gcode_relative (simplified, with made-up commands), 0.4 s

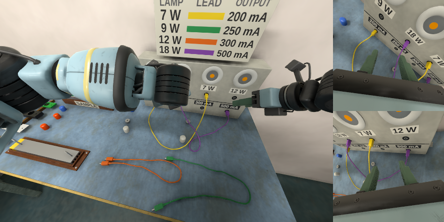R 514 -273 187, 62 29 -73, 18 -96 -22, 49. L 553 -9 184, 71 1 -70, 23 -95 22, 50. Base. Head 0 46. Camera 212 0 459, 70 0 -72, 0 -100 0

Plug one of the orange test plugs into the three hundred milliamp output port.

T1 G91 G1 X9.4 Y53.1 Z-3.0 A-3.9 B-2.1 C8.6 S48.6
T2 G91 G1 X-47.5 Y63.8 Z-35.3 A2.7 B5.6 C25.7 S49.8
